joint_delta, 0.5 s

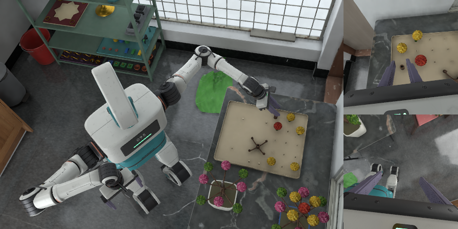R joints 147 50 -107 119 -45 98 -113, 300 -199 329, 0 0 -100, 0 -100 0, 128. L joints 116 113 -117 106 -122 61 -141, 374 667 80, 45 35 -82, 61 -79 0, 36. Torso joints 247. Base. Camera 865 -186 1671, -47 23 -85, 63 76 -14

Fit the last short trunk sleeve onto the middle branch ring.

L511494426483467443531500 B500500500
